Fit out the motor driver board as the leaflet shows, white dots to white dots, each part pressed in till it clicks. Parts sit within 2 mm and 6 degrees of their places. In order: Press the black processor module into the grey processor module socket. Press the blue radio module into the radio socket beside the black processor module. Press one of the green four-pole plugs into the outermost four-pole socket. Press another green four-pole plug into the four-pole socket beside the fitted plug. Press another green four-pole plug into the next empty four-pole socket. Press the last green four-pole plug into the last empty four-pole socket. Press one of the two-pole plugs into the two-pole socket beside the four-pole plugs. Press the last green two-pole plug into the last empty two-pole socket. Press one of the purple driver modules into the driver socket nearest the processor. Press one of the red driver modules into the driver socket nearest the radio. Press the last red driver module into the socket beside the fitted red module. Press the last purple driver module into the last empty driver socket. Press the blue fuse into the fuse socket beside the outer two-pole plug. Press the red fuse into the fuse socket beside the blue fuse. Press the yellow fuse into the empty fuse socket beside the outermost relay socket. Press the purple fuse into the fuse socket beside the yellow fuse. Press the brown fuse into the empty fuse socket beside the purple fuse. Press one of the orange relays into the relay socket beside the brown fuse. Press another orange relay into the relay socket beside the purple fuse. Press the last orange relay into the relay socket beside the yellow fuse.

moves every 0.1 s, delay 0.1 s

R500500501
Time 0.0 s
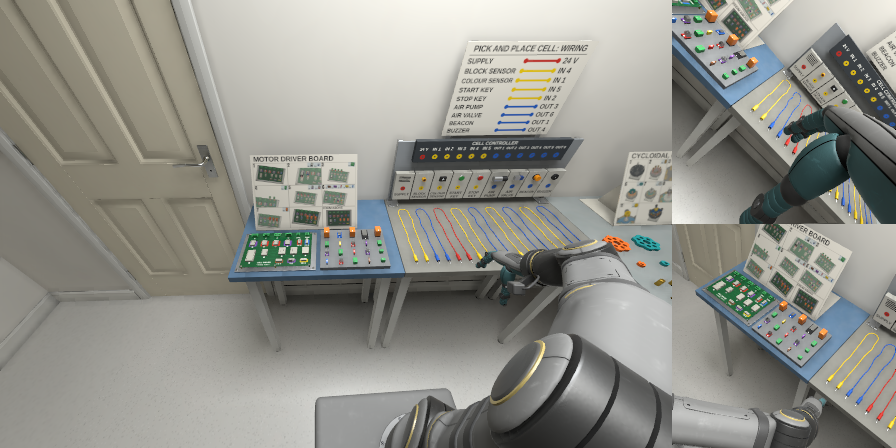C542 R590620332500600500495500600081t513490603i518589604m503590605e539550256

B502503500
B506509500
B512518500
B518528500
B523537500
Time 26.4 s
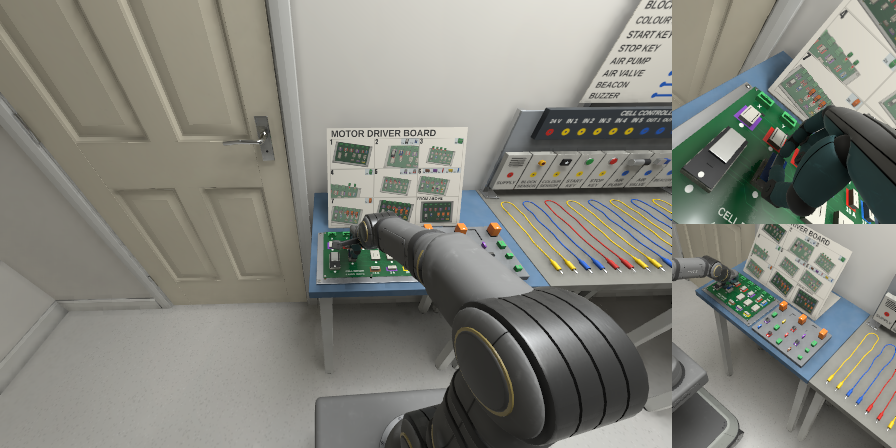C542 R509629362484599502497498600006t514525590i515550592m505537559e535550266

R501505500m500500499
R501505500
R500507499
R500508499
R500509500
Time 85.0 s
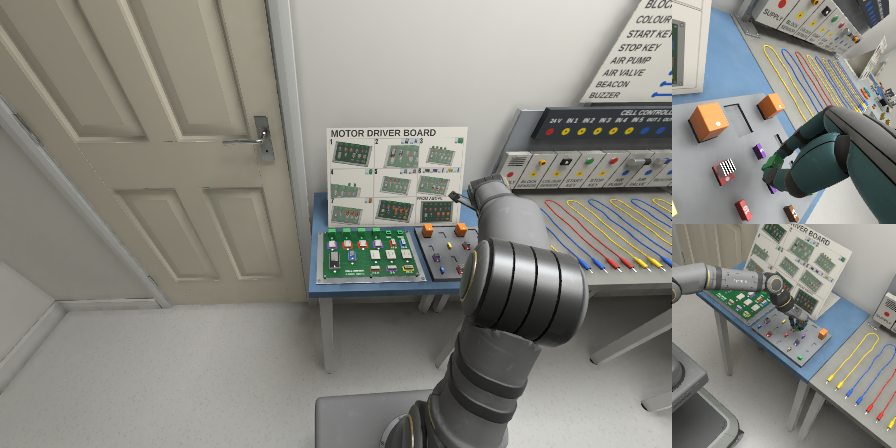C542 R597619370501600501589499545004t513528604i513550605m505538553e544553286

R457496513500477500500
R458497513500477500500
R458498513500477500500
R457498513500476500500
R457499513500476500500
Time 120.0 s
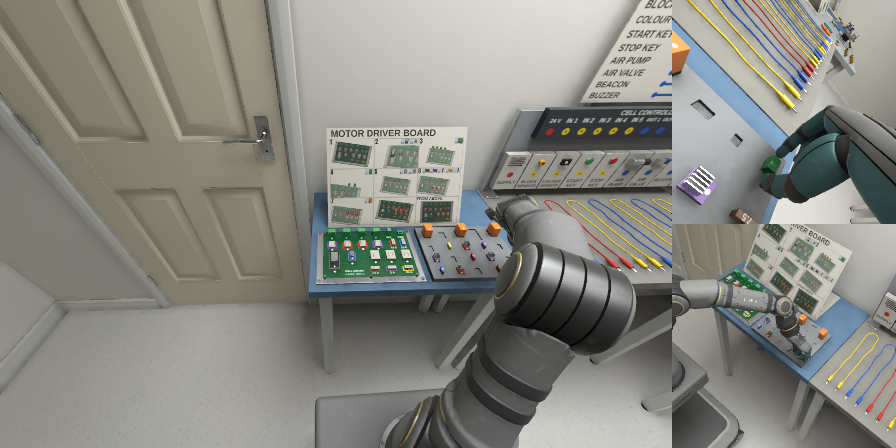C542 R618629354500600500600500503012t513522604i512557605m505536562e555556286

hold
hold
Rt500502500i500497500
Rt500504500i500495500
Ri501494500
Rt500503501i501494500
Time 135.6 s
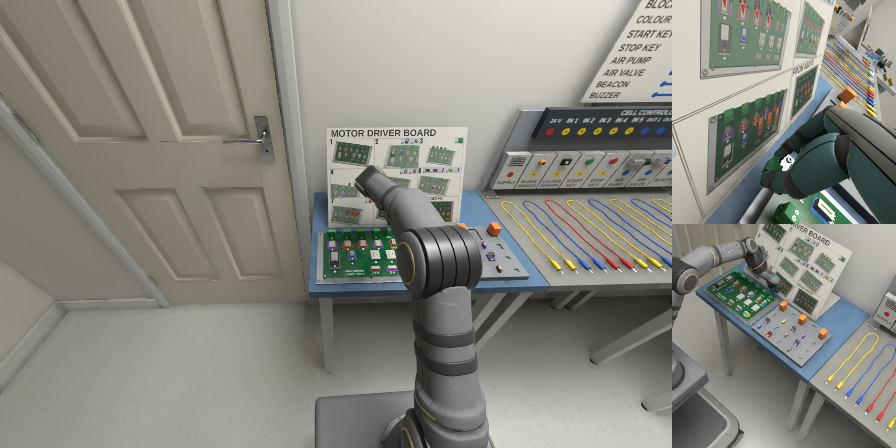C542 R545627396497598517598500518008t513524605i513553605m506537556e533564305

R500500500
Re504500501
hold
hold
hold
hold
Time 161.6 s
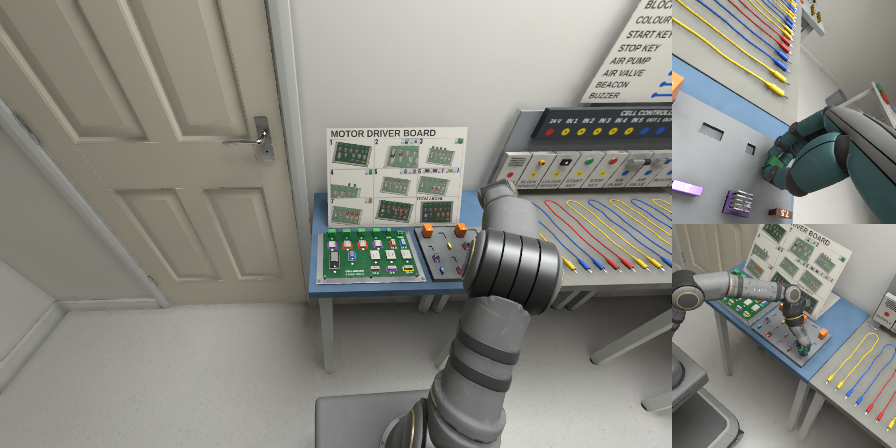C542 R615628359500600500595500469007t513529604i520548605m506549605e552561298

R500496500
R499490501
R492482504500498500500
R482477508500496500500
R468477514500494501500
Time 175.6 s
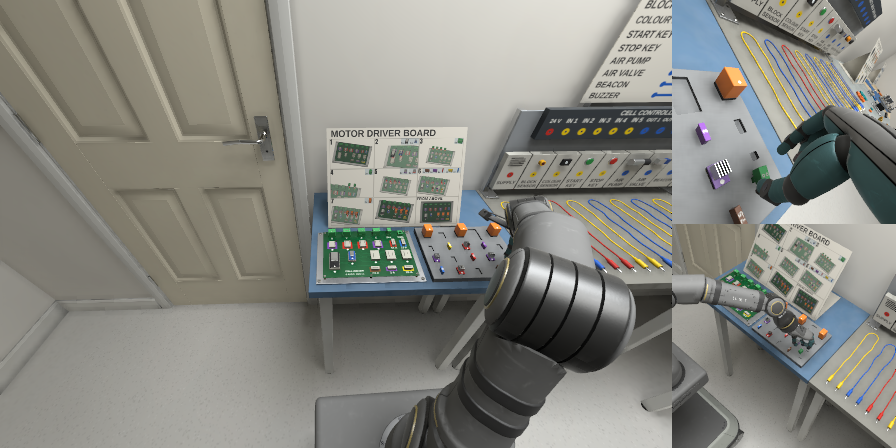C542 R615622360503600504587495549018t513518605i513560605m505536562e549552281

R501500499499475500500t500499500i500499500
R501500499499475500500t500503499i500494499m500500499
R501500499499475500500t500500499i499500500m500501500
R501501500499475500500t500504499i500497499m500500499
R501501500499475500500t500499500i500502500m500500501
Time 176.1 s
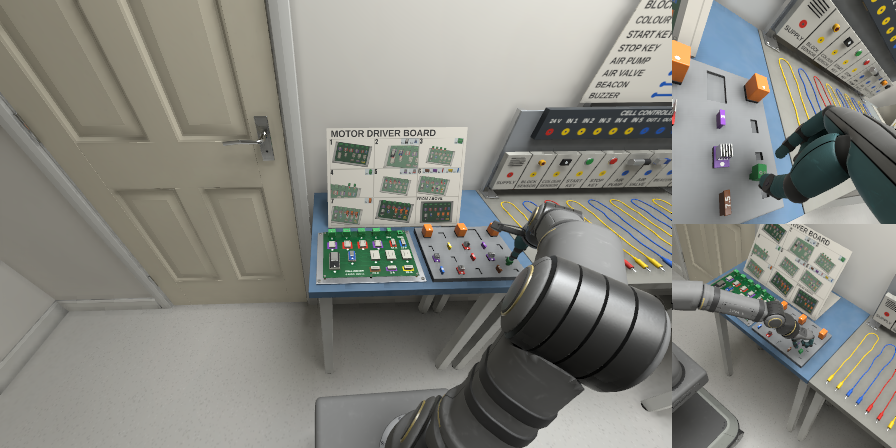C542 R613623355501600503564497576012t513522604i513555605m505536562e550553274

R500502500499475500500t500503500i501497500m500500499
R500501500499475501500i500497500m500500498
R500501500499476501500m500500497
R501501500499479501500t500499501i500502501m500500502
R501501500499484500500m500500502
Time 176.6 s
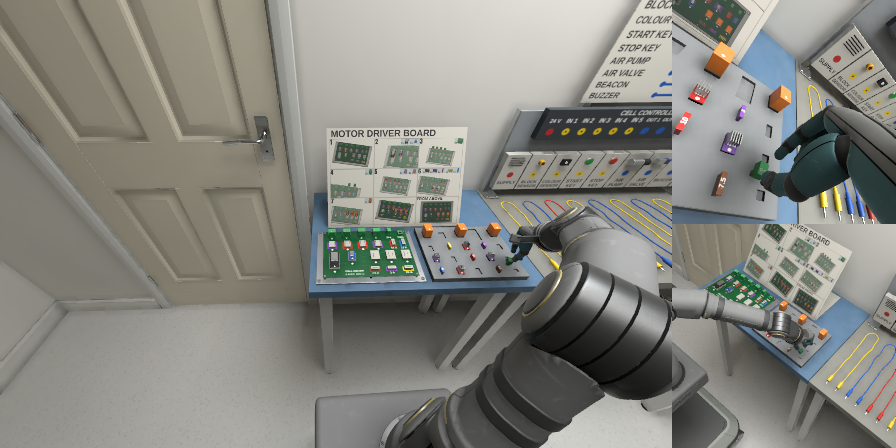C542 R613623355500600501534499594008t513524604i513553605m505536560e556555274

R500501500499489500500
Rt500499500m500500501
R499500501500497500500
hold
hold
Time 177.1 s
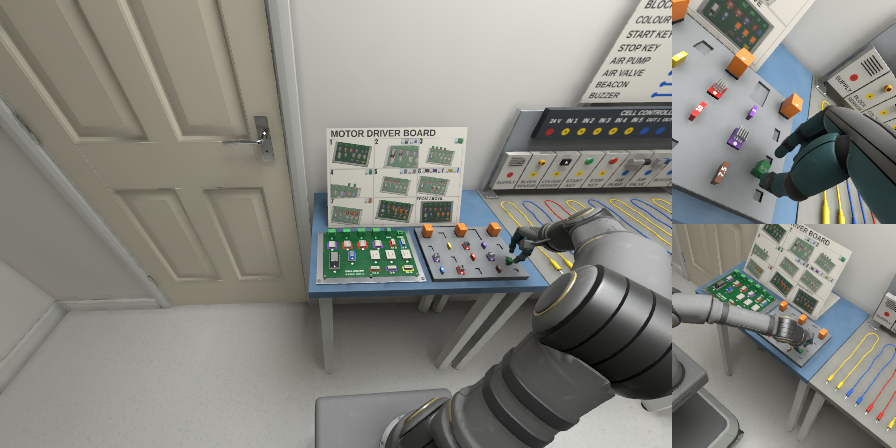C542 R613624355500600500518500598011t513522605i513556606m505536562e559556274

hold
R500505500
R500509500500501500500
R500513500499502500500
R500513500
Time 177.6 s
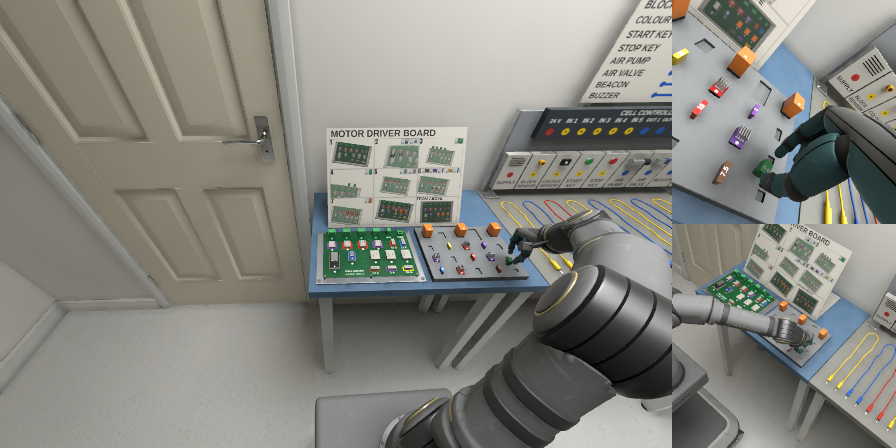C542 R613625355500600501518499598012t513522604i513556606m505536562e559556274

R500511500
R500508500
hold
hold
R500500501
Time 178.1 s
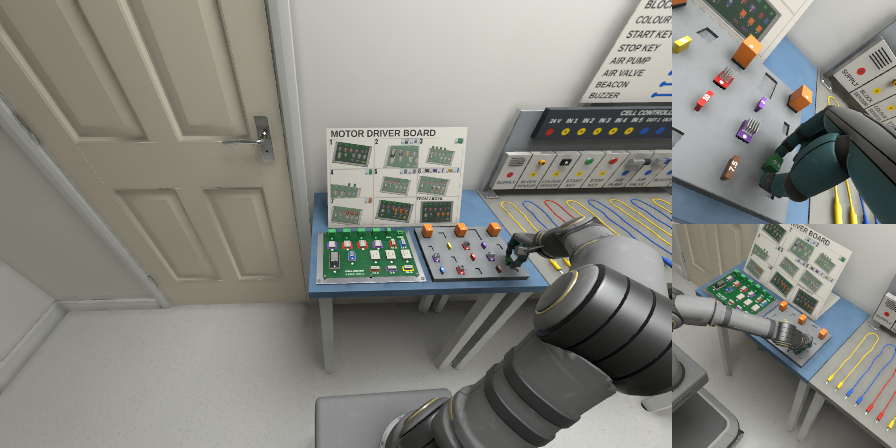C542 R613629355500600500520500598012t513522604i513556606m505536562e560557275

Rt500503500i500496499
Rt500505500i500493500
Rt500505500
Rt500505500i500495500
Rt500501500i500497499
Rt501510497i502488496m500500499
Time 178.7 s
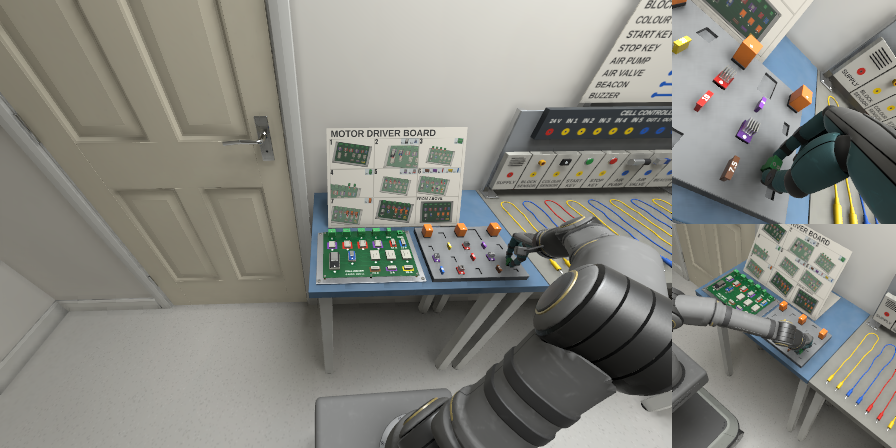C542 R613629355500600500520500598005t513526605i513551606m505536562e560557275

Rt502520492i504479491m500500497
Rt503527488i505474487
Rt503525489m500500497
Rt502525489i505474487m500500497
hold
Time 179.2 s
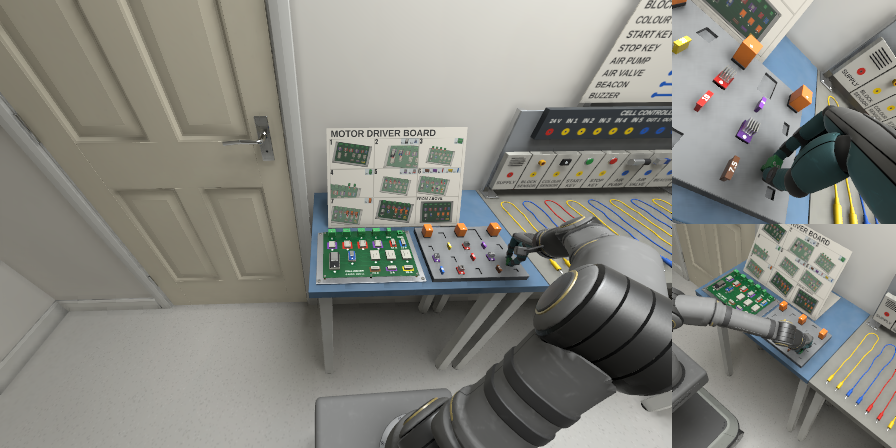C542 R613629355500600500520500598002t513528604i513549605m505536560e560557275

Rm500500497
hold
hold
R499495500t503522491i504477489m500500498
R498490501t503519493i503479491m500500498
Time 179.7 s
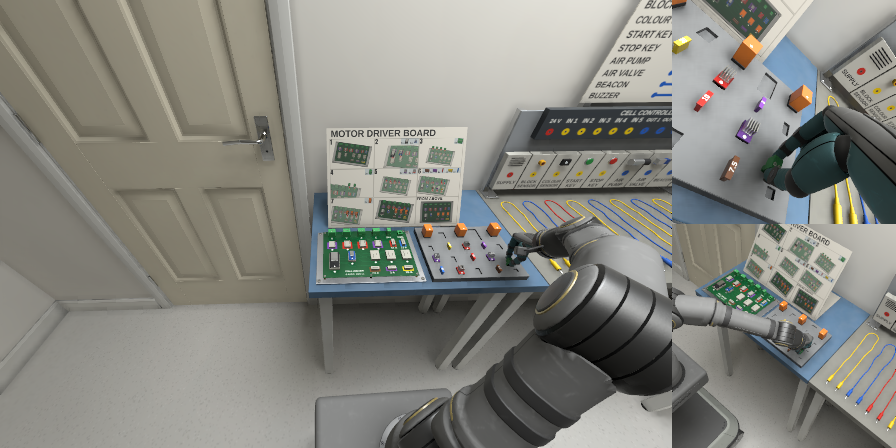C542 R613629355500600500520500598002t512528604i514549606m505537556e560557275

R491482504501499500500t503517494i503481492m500500498
R482477509500498500500t503516494i503482492m500501498
R468475514500497500500t503515495i501483493
R456478519500497500500
R448483522500496500500t503515495i503485494
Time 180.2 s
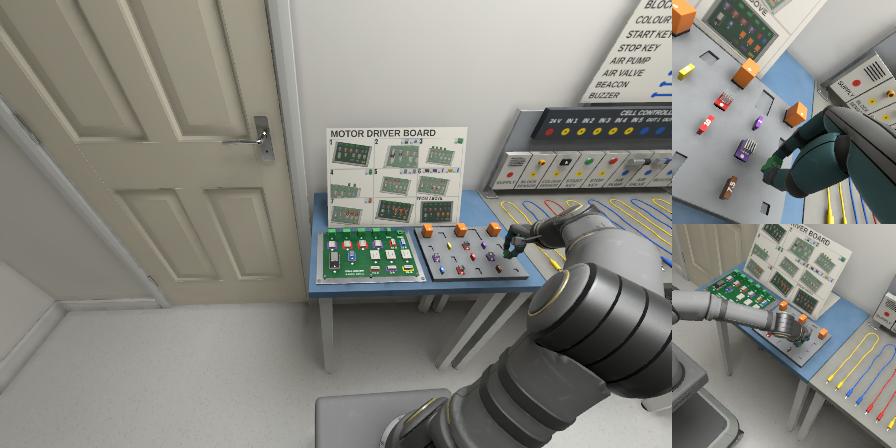C542 R606621358500600500517500598004t513527604i513549605m506537553e554554274

R444488524500496500500t502515495
R444493525500496500500t502514495
R443495525500496500500
R443498525501496500500i502486495
R443500525501496500500
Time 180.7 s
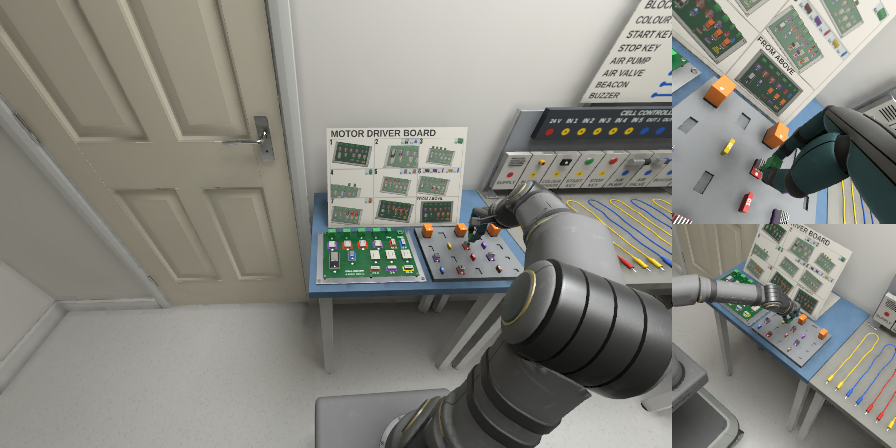C542 R586617367501600500512500599004t513527604i514549605m506538553e548553273

R443502525501496500500
R443504525500496500500
R443506525500496500500
R445509524500496500500
R452513521501496499500
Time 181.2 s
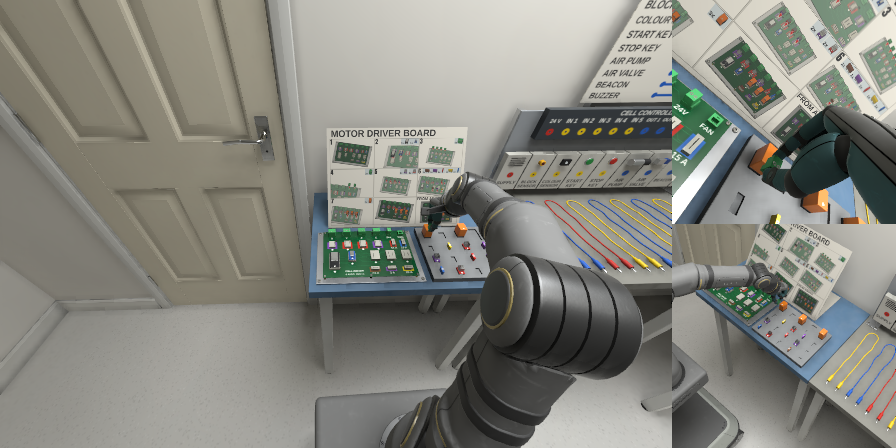C542 R562618377501600501507499600004t513527604i514549606m506538553e545553276

R461516517e501505515
R475517511501498500500e502505511
R487515506e503504508
hold
hold
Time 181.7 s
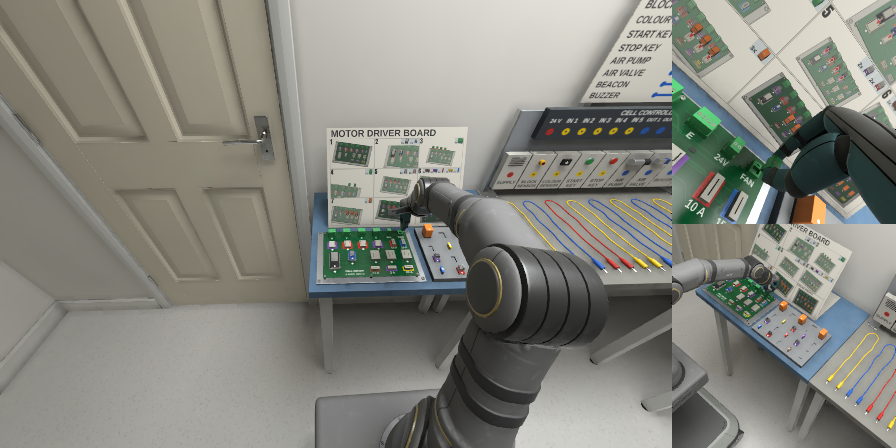C542 R548623387501600502503498600004t513527604i514549606m506538553e546553285

hold
R501501500
hold
hold
R501501500
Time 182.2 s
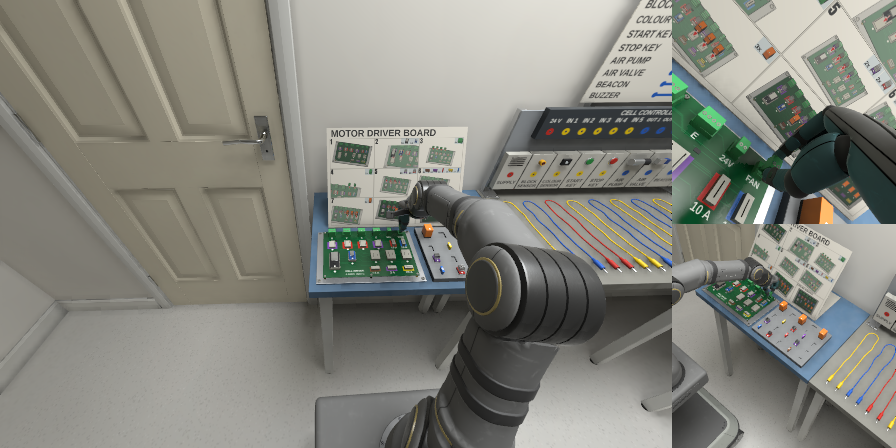C542 R548624387501600502502498600004t513527604i514549606m506538553e547553286

R500503501501501500500
R500504501
R500505500
R501505500
R501504500
hold
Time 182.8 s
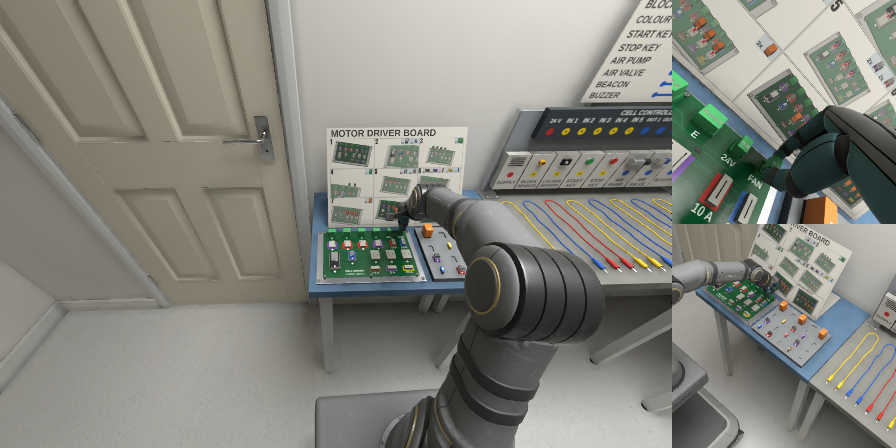C542 R548626387501600503503497600004t513528604i513550606m506538553e546554286

hold
R500502500
hold
hold
R500503500t502516495i503482493
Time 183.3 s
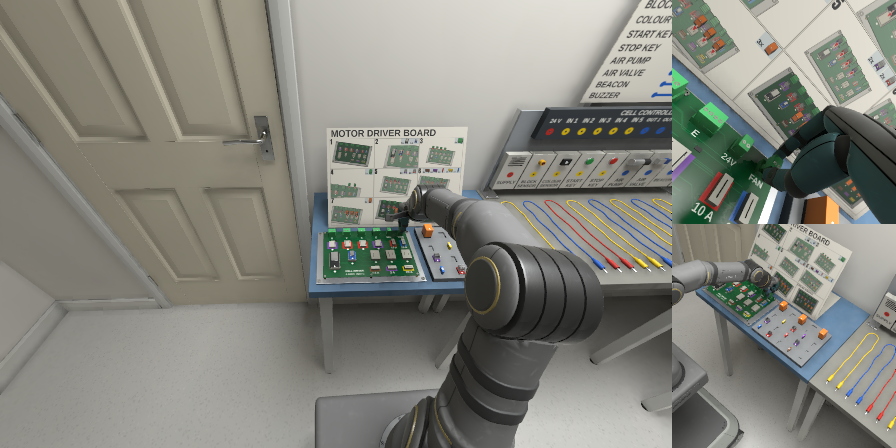C542 R546627384501600503504497600004t513528604i513550606m506538553e545555283

R500504500i503481492
R500505500
R500506500
Rt503517494
hold
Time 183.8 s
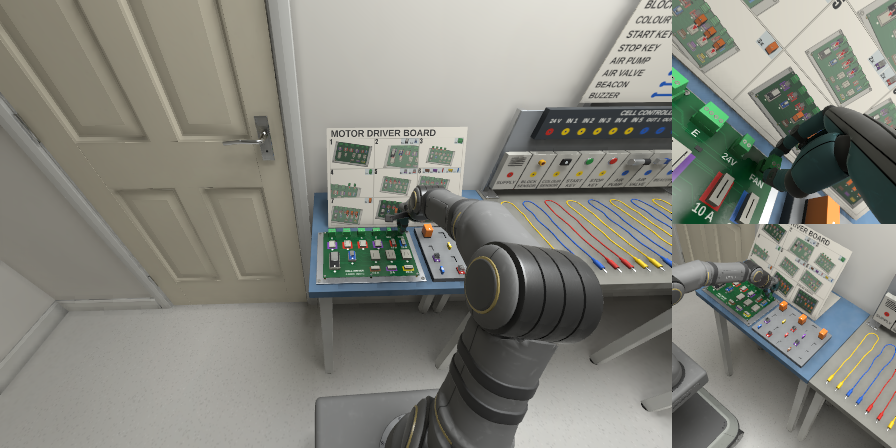C542 R546627384501600503504497600003t512527604i517548606m506538553e545555283

hold
R501507500t506526488i501474486
R501509500t507534482i503467479
R501511500t508534481i504466478
R500512500i506467479
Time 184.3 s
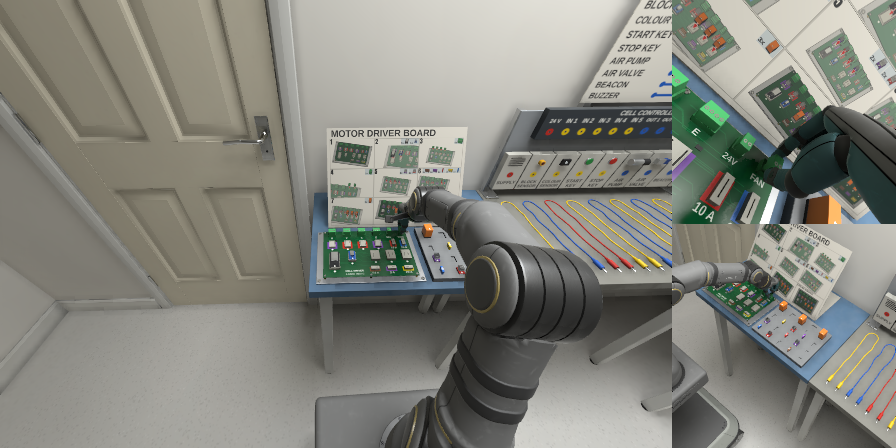C542 R546628384501600504504496600003t512528604i514549605m506538553e545555283

hold
hold
hold
R500504500
R500502500t504526488i505474486
R500501500t501509497i501490497
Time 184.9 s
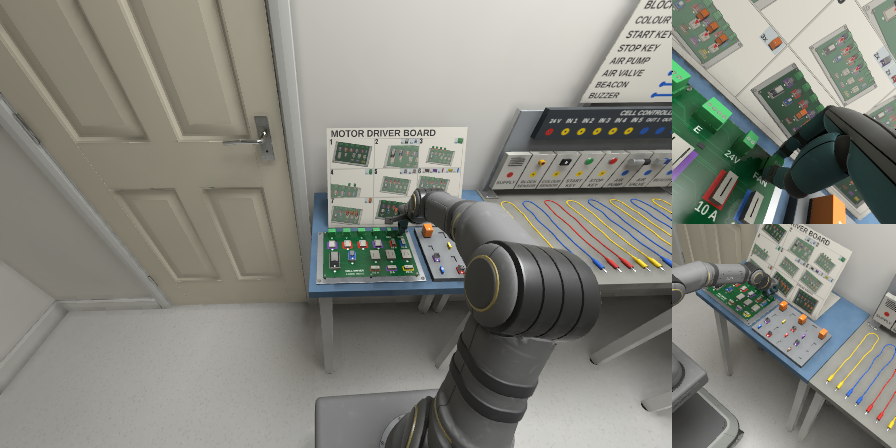C542 R546629384501600503504497600003t514528604i513549605m506538553e545555284

R500501500t500499500i500501500
Rt500499500i500501500
R501501500t500498500i500501500
Rt501498500i500501500
Rt501495500i500505499m500500501
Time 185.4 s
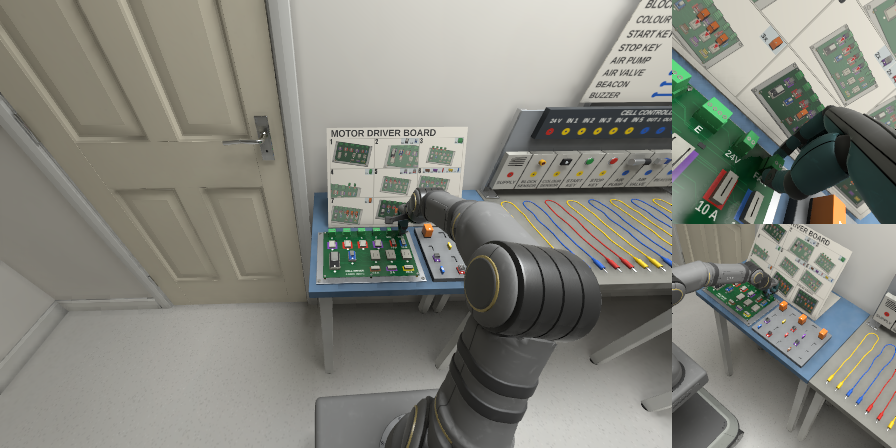C542 R548628388501600503503497600006t513526604i513551606m506538553e547554287

Rt500495500i500506499m500500502
Rt499497500m500499506
R500497500t499501500i500501500m500500505
R500492500m500500505
R501488500501503500500m500500505
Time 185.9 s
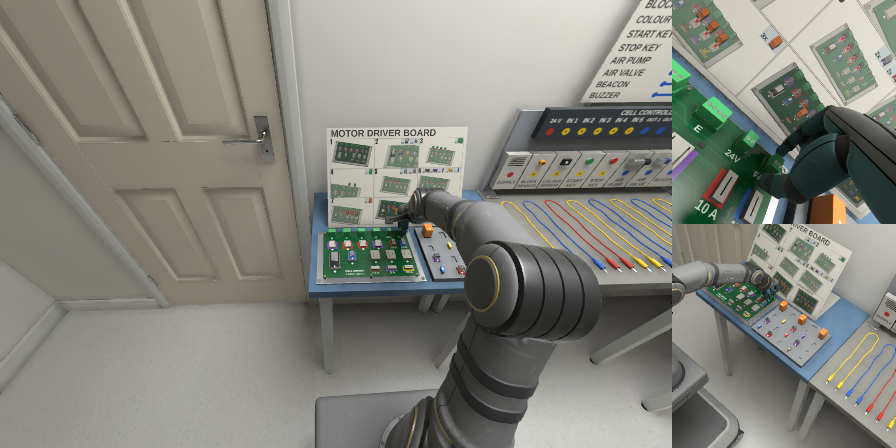C542 R548628387501600503503497600012t513522604i513557605m506537558e547554287

R502486499501508500500m500499503
R503486496500514500500m500500502
R505486493500520501500
R508487490499523501500
R511489488500524501500
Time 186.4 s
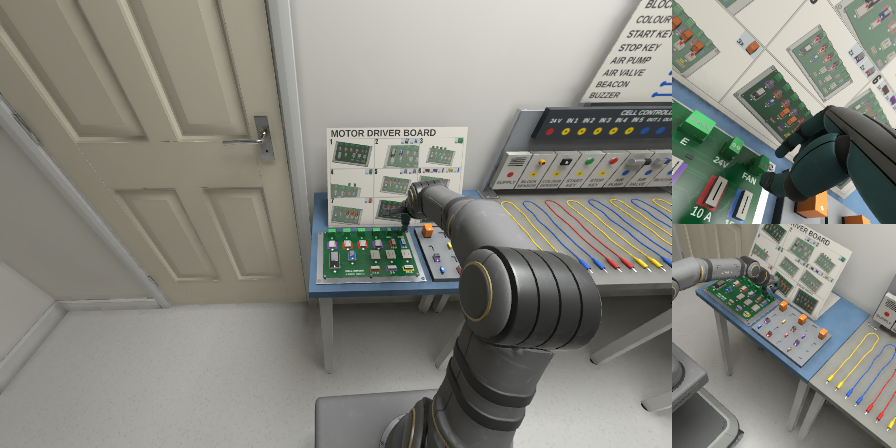C542 R549622386501600503520497598011t513523604i513556605m506537562e544553284

R512492486499525500500
R512494485500525500500
R512495485499525500500
R513496485500525500500
R513497485499525500500
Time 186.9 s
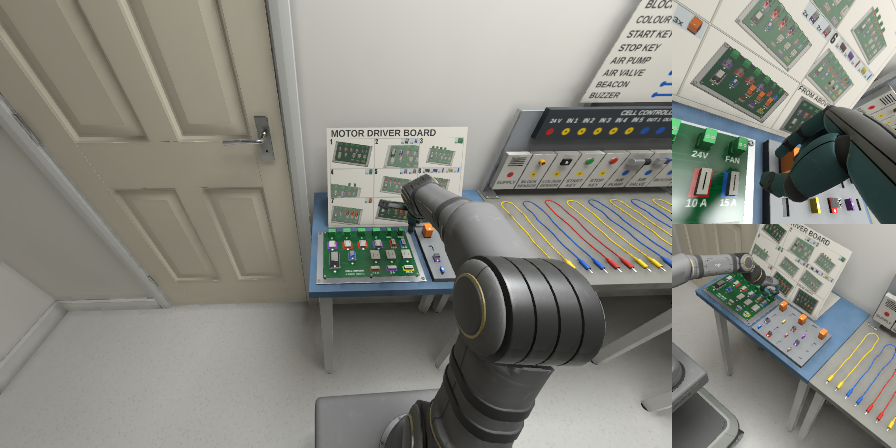C542 R554619379501600502556498583011t513523604i513556605m506537562e540551280

R513498485499525500500
R513499485499525500500
R513499485500525500500
R512500485500524500500
R513500484500524501500
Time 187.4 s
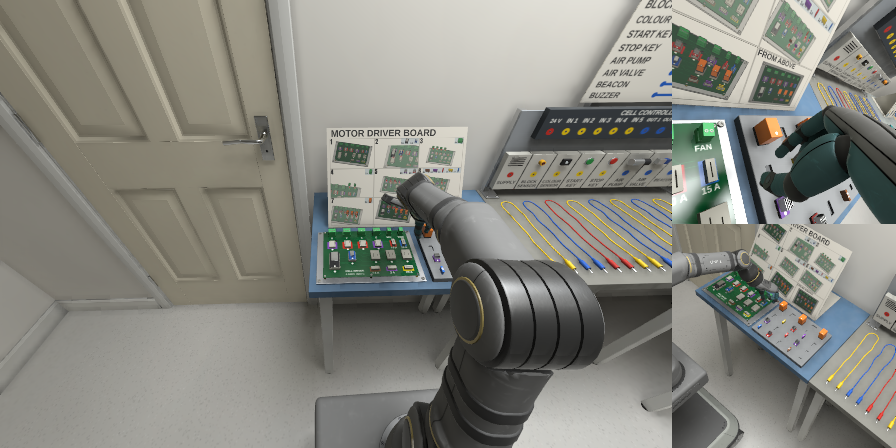C542 R559618373501600501580498560011t513523604i513556605m506537562e539551279

R513500485499524501500
R513501485499525501500
R512502485499525500500
R513502485499525500500
R512503485499523500500
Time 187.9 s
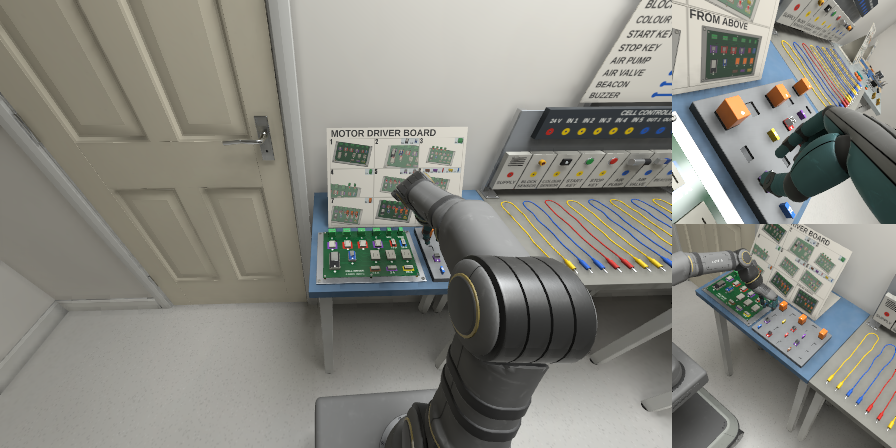C542 R564619367500600501596499528011t513523604i513556605m506537562e539551281

R511503487500521500500
R508506491500516500500
R504509495
R502510498
R501507500
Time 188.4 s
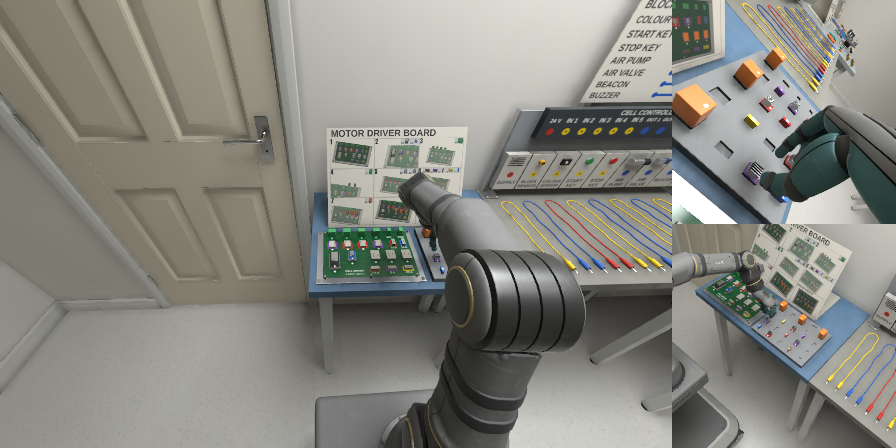C542 R568622362500600500600500504011t513523604i513556605m506537562e539552283

hold
hold
hold
R500505500
R500511501
R500515501
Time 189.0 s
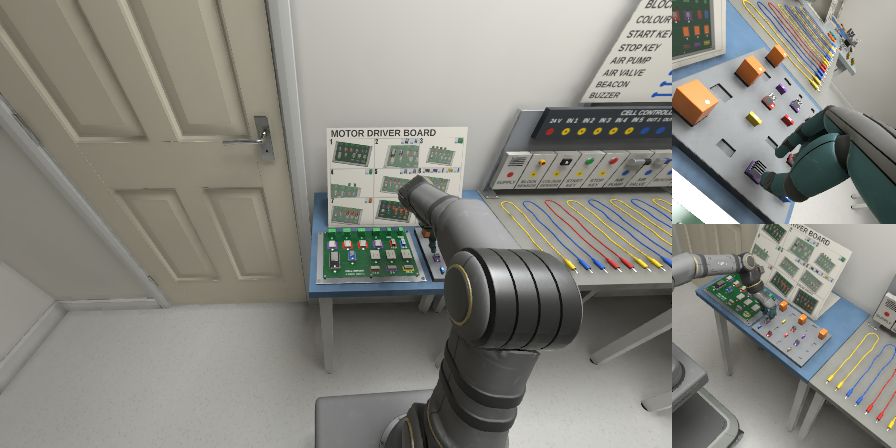C542 R568623363500600500600500504011t513523604i513556605m506537562e539552284

R500515501
R500511500
R500508500
hold
hold
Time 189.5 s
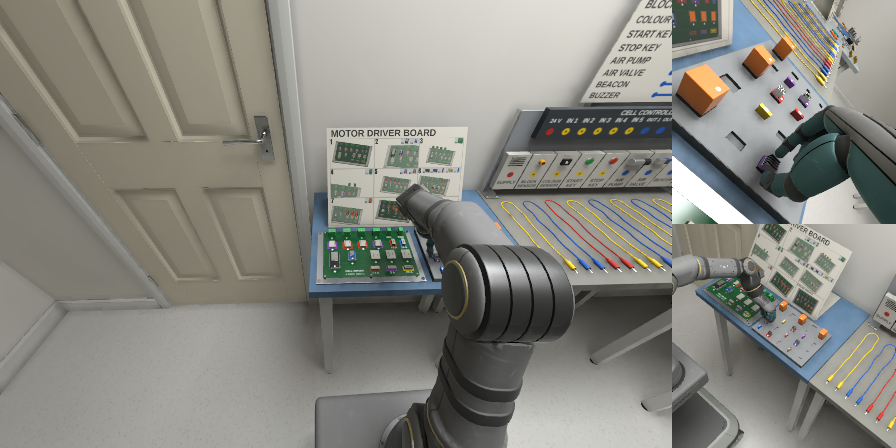C542 R568628363500600500600500504011t513523604i513556605m506537562e540553286

hold
Rt500501500i500499500
Rt500503500i500497500
hold
Rt500503500i500496500
Rt500503500i500496500
Ri500496500
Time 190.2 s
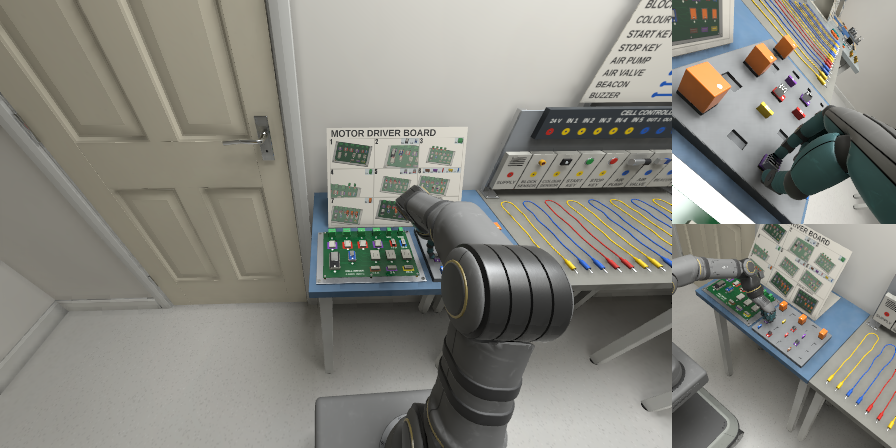C542 R568629363500600500600500504007t513526604i513553605m506537562e540553286

Rt499503500i500496500
Rt499503500i500496500
Rt500502499i500497499
Rt501506498i501493497m500500498
Rt501511496i502489495m500500497
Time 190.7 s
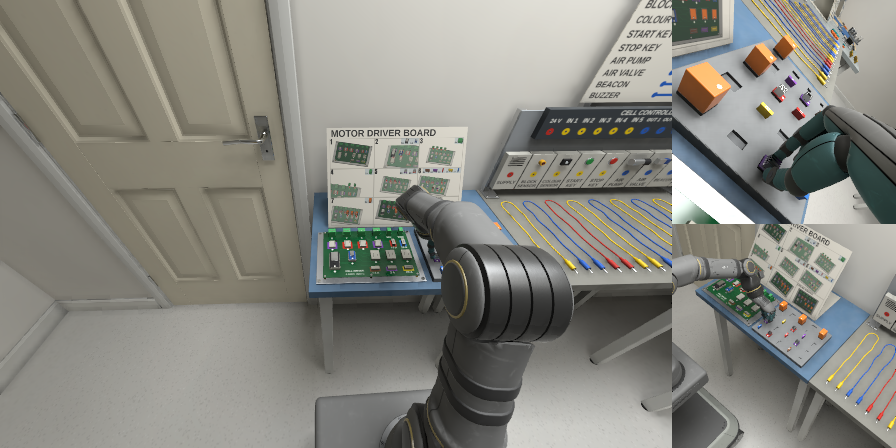C542 R568628363500600500600500504003t513528604i513549605m506537562e540553286

Ri502490496
Rm500500497
hold
Rm500500497
hold
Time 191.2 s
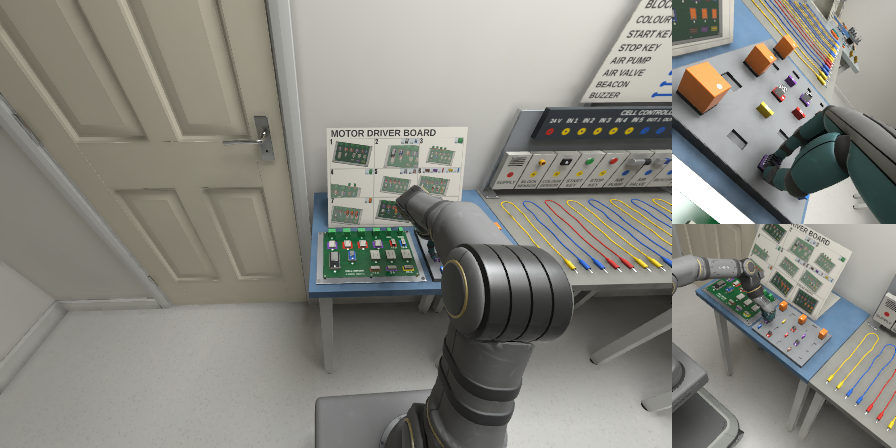C542 R568629363500600500600500504002t513529604i514548605m506537558e540553286

hold
R500494501m500500498
R499488501
R490480502
R478475504m500500498
R460475508
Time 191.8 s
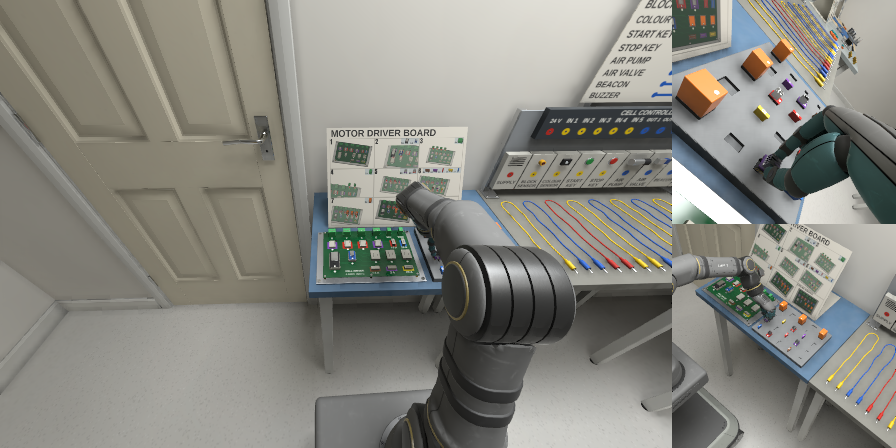C542 R567625363500600500600500504002t513529604i514548605m506537555e539553285

R446479510
R436486512
R432491513
R431495513
R431497513
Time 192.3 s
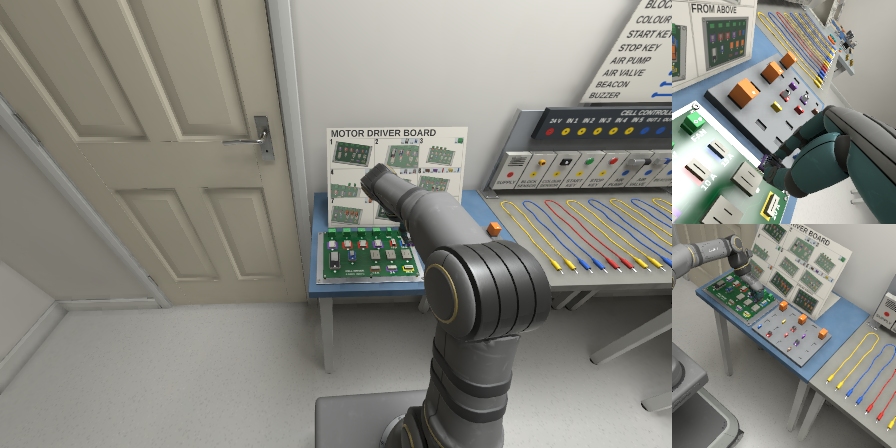C542 R544618363501600500600499504002t513529604i514548605m506537553e533555284

R431499513e481517529
R431501513e478521531
R431504513500501500500t502511497m500501499e474526532
R433507512
R440512510500500499500
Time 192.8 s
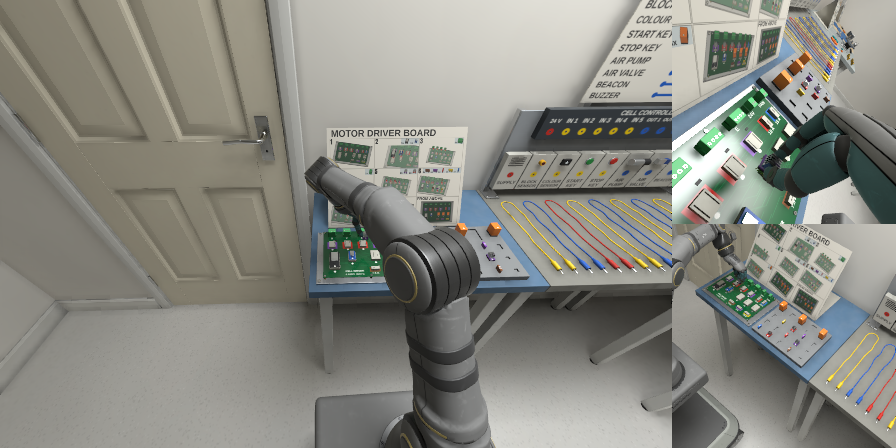C542 R516617372501600500600499504002t513529604i514548605m506537553e526561299

R450515509
R468516506500500500500
R484515503
R496510501
hold
